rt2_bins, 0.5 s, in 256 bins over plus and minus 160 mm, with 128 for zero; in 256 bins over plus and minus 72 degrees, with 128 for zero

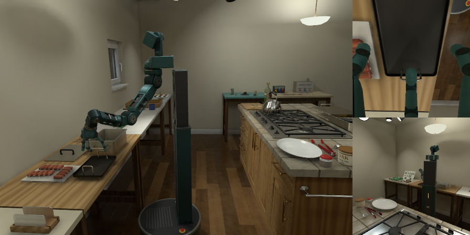R 486 334 145, 0 0 -100, -76 65 0, 97, tips 0 -84 153, 71 41 153, 4 -2 141. Base. Camera 114 1749 685, -11 -96 -24, -99 12 -3

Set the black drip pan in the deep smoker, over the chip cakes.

0 129 127 87 128 128 128 78 128 127 128 128 128 128 128 128 128 128 128 128
